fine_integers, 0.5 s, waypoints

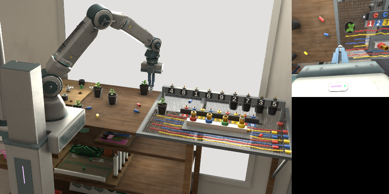R 450 -389 193, -1 0 -100, 3 -100 0, 6. Base. Camera -1418 -854 962, 89 23 -40, 27 -96 3
44971,-38889,19346,-31408,-405,164,642,0,0,0

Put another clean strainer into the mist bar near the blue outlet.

40884,-58610,19045,-31449,-394,167,0,2,0,2
